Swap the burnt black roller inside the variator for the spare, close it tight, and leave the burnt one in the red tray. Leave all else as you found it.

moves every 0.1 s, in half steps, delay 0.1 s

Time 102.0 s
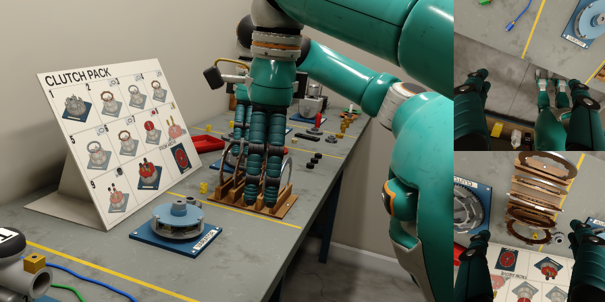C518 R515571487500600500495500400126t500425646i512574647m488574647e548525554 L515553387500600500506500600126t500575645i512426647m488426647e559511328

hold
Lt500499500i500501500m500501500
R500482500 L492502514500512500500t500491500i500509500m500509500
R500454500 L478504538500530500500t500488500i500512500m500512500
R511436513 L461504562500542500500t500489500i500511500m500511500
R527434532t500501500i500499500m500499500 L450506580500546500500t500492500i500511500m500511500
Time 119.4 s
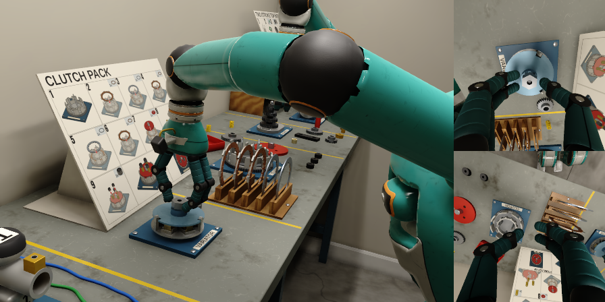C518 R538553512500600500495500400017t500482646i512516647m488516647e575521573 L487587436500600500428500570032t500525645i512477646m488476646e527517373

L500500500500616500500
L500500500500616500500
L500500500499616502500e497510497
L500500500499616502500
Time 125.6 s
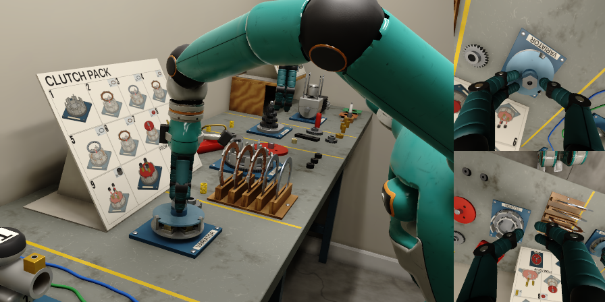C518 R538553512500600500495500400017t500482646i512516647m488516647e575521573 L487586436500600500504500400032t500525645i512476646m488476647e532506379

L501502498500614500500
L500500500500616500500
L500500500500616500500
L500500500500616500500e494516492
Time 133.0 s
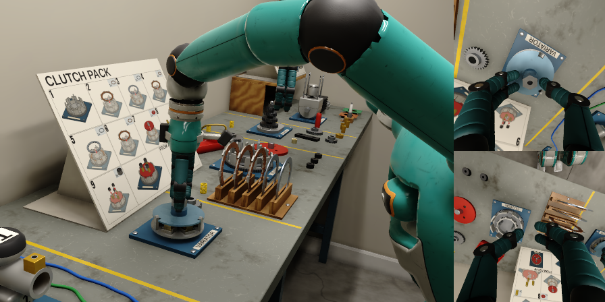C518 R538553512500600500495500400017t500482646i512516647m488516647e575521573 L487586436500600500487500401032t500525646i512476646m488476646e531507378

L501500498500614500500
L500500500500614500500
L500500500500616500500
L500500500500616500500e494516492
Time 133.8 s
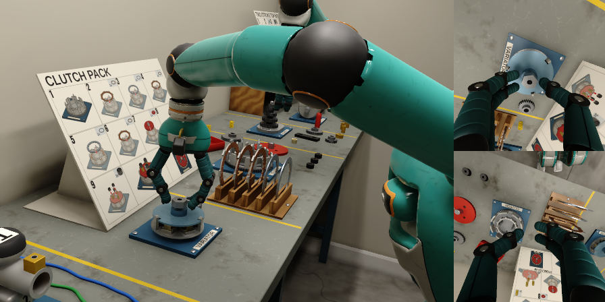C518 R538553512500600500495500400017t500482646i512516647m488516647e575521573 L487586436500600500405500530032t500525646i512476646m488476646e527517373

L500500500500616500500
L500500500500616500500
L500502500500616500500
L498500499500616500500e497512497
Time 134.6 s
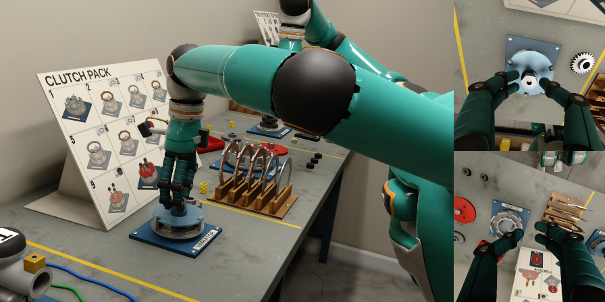C518 R538553512500600500495500400017t500482646i512516647m488516647e575521573 L487586436500600500547500588032t500525646i512476646m488476646e525524371

L500500500500616500500
L500498500500616500500
L501500498498616499500t500498499i500503500m500503500e499508498
L500502500498616499500t500493498i500504499m500504499
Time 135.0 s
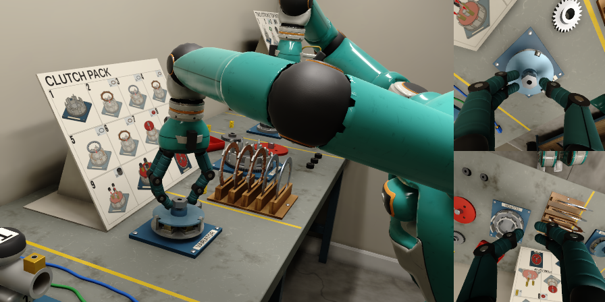C518 R538553512500600500495500400017t500482646i512516647m488516647e575521573 L487586436500600500598500520032t500525646i512476646m488476646e525526370

L500500500500608500500t500496500i500502500m500502500
L500502500500568500500t500496501i500504501m500504501
L500500500t500497501i500503501m500503501
Li500504500m500504500
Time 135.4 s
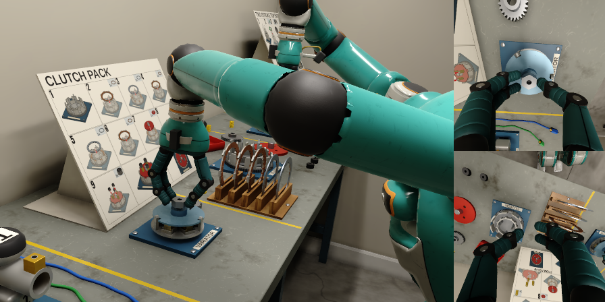C518 R538553512500600500495500400017t500482646i512516647m488516647e575521573 L487586436500600500591500459023t500520646i512480647m488480647e524528370

Lt500494498i500504499m500504499
Lt500486494i500509496m500509496
Lt500482492i500512495m500512495
Lt500484493i500511496m500510496
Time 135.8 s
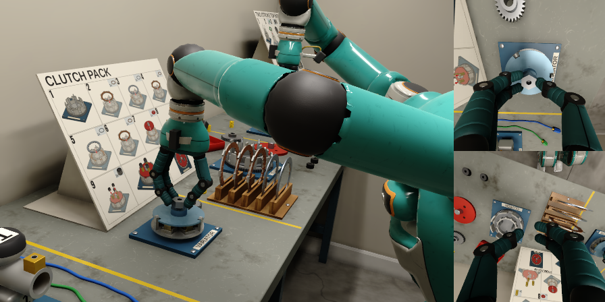C518 R538553512500600500495500400017t500482646i512516647m488516647e575521573 L487586436500600500591500459016t500517645i512483646m488484645e524528370

Lt500481492i500513496m500512496
Lt500480491i500514495m500513496
hold
L498498501500492500500t500481492i500513495m500512496
L498498501500452500500t500482492m500511496
L498498501502410501500t500483493i500511496m500510496e504486501
L498498499502390501500t500484493m500509497
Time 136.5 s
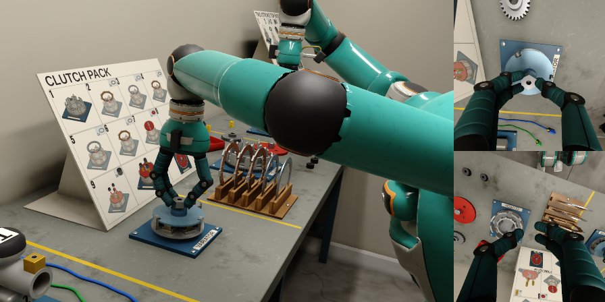C518 R538553512500600500495500400017t500482646i512516647m488516647e575521573 L487586436500600500598500482016t500517645i512484646m488485646e525527370

L498498499500384500500t500484494i500510497m500508497
L498498499500382500500t500485494
L498498499499384502500e506482502
L498498499500384500500t500486494m500507497
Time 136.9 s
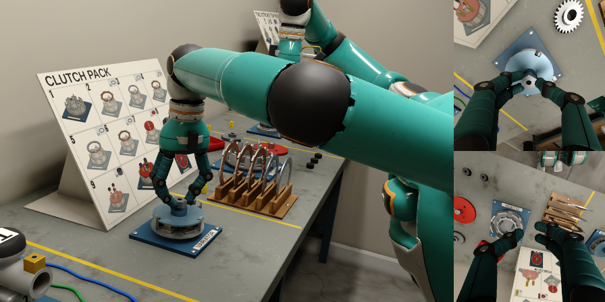C518 R538553512500600500495500400017t500482646i512516647m488516647e575521573 L487586436500600500578500563016t500517645i512483646m488484646e525524371

L498498499500382500500i500509497m500507498
L498498499500382500500t500487495e505482505
L499498498500386500500m500507498
L499498498500386500500i500508497
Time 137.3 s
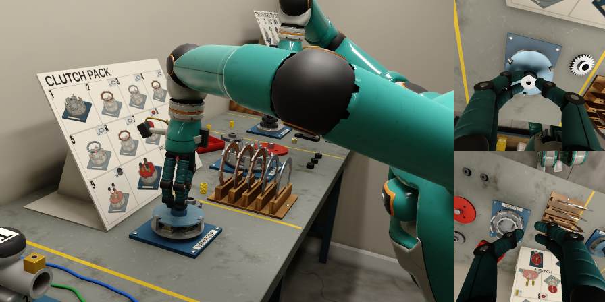C518 R538553512500600500495500400017t500482646i512516647m488516647e575521573 L487586436500600500502500600017t500517645i512483646m488484646e526521372

L501498498500384500500t500488495m500506498
L501498498500384500500e506478508
L501498498500386500500
L501498498500386500500
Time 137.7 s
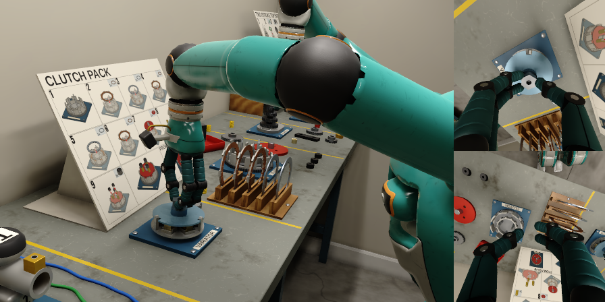C518 R538553512500600500495500400017t500482646i512516647m488516647e575521573 L487586436500600500425500566017t500517645i512483646m488484646e527517373

L502498499500386500500
L502498499500384500500
L502498501498384499500e508480510
L502498501500386500500
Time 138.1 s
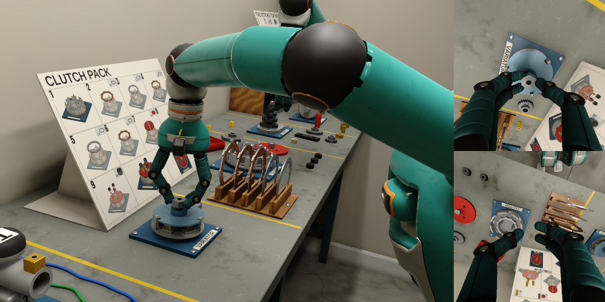C518 R538553512500600500495500400017t500482646i512516647m488516647e575521573 L487586436500600500401500485017t500517645i512483646m488484646e529513374

L502500501500386500500e510476511
L502500501501386498500
L502500501501394498500t500487495i500509497
L501500502500434500500
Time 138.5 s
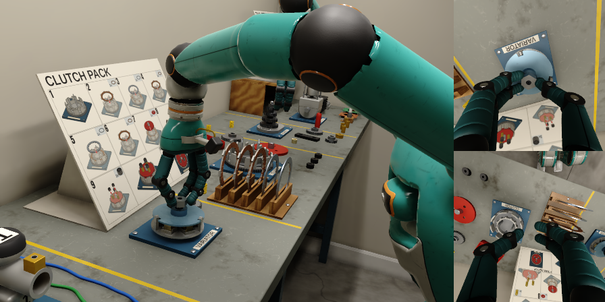C518 R538553512500600500495500400017t500482646i512516647m488516647e575521573 L487586436500600500446500416017t500517645i512483646m488484646e530509377

L501500502500476500500
hold
hold
L501488502
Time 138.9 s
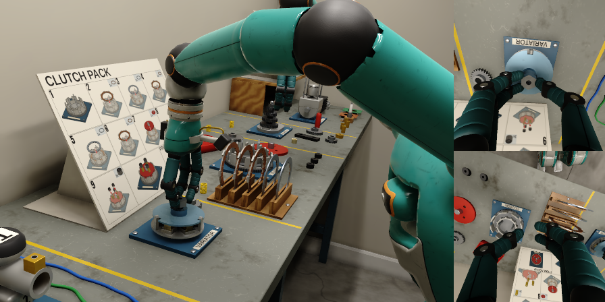C518 R538553512500600500495500400017t500482646i512516647m488516647e575521573 L487586436500600500464500407017t500517645i512483646m488484646e531509377

L502476499
L496470484
L485474463
L473484439t500489496i500509497
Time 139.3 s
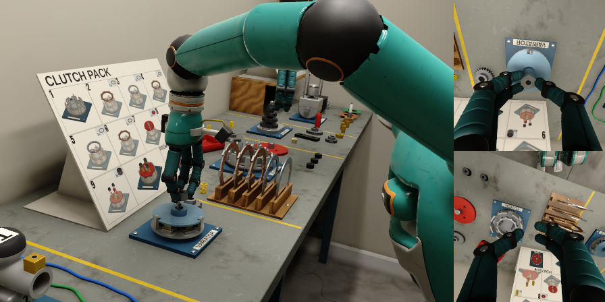C518 R538553512500600500495500400017t500482646i512516647m488516647e575521573 L486581434500600500464500407016t500517645i512483646m488484646e532507374

L467498421
L467516419
L469534428e500518467
L478560451i500508497
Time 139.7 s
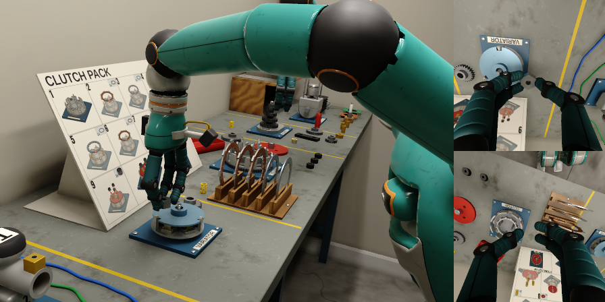C518 R538553512500600500495500400017t500482646i512516647m488516647e575521573 L479582417500600500464501407017t500517645i512483646m488484646e533510365

L490576477
L496568491t500490496
L497548495
L499532498
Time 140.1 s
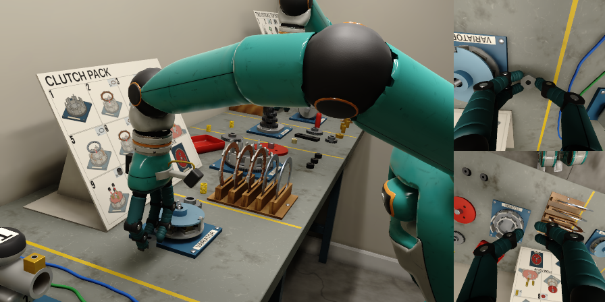C518 R538553512500600500495500400017t500482646i512516647m488516647e575521573 L477597412501600500463500407017t500517645i512482646m488484646e530516364

L500524500t500492497i500507498m500505498
L500514500t500497499i500502499m500502499
Lt500501500i500499500m500499500
Lt500502500i500498500m500498500
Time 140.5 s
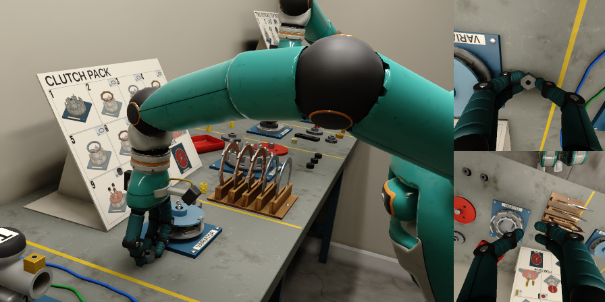C518 R538553512500600500495500400017t500482646i512516647m488516647e575521573 L477601412500600500463500407018t500517645i512482646m488483646e529518364

Lt500504500i500497500m500497500
Lt500505500i500496500m500496500
Lt500510500i500491500m500492500
Lt500511500
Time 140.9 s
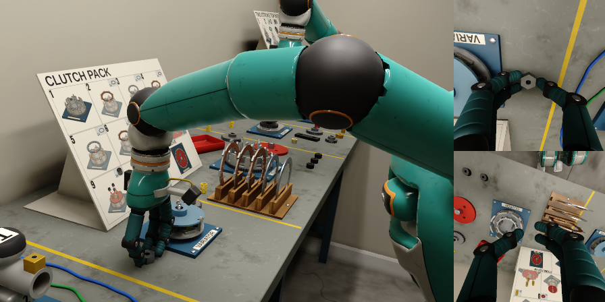C518 R538553512500600500495500400017t500482646i512516647m488516647e575521573 L477601412500600500463500407024t500520645i512479646m488480646e529518364

Lt500509500
Lt500502500
Li500498500
Lt500497500
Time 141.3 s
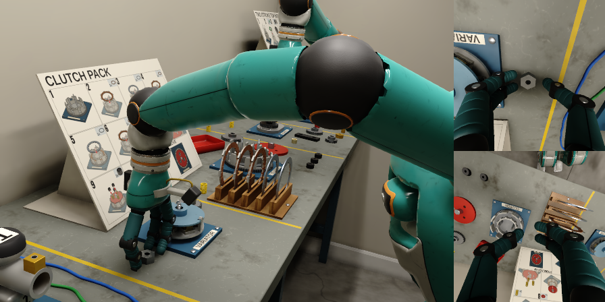C518 R538553512500600500495500400017t500482646i512516647m488516647e575521573 L477601412500600500463500407040t500529645i512471646m488473646e529518364

Li500500501
Li500501500
Lt500497500i500502500m500502500
L500496500t500494499i500505499m500505499
L501474504t500497499i500503499m500503499
L504446509t500501500i500501500m500499500
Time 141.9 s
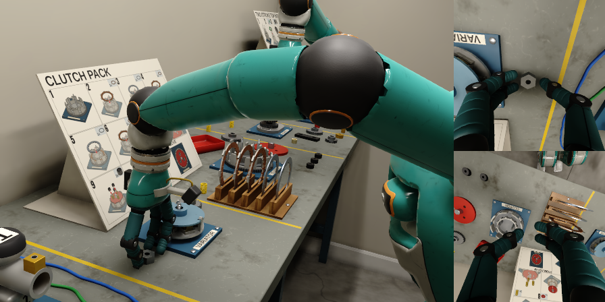C518 R538553512500600500495500400017t500482646i512516647m488516647e575521573 L477599412500600500463500407031t500524644i512475646m488476646e530517364

L508422517500508500500t500505501i500498501m500496501
L512418526500520500500i500497501m500496501
L522442551500526500500
L532472576500528500500e499476545
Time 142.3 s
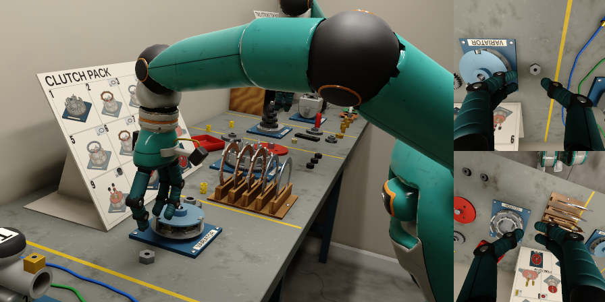C518 R538553512500600500495500400017t500482646i512516647m488516647e575521573 L480583419500600500452500412038t500528645i512473647m488473646e532511366

L535492588500528500500e495484550
L534504583500528500500
L523520554500526500500
L510534523500522500500
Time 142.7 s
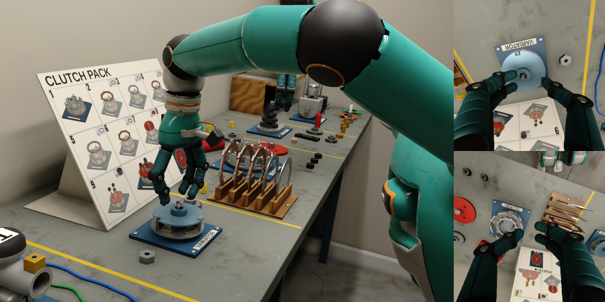C518 R538553512500600500495500400017t500482646i512516647m488516647e575521573 L487584435500600500435500424039t500528645i512472647m488473646e531509376

L502536507500514500500
L499530502t500496500i500505500m500504500
L500518500t500492500i500508500m500507500
Lt500490497i500508498m500507498
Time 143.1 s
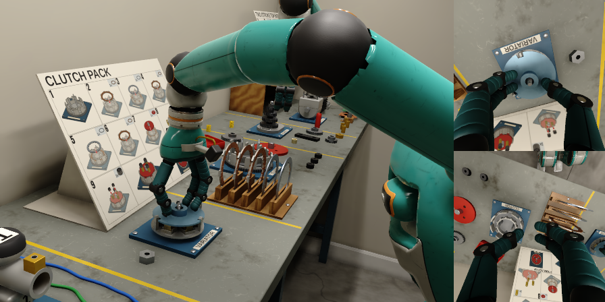C518 R538553512500600500495500400017t500482646i512516647m488516647e575521573 L487590436500600500430500428033t500525645i512475647m488475646e529512376

Lt500478491i500518494m500518494
Lt500467482i500526489m500525489
Lt500467482i500524489m500524490
Lt500468482i500525489m500524490
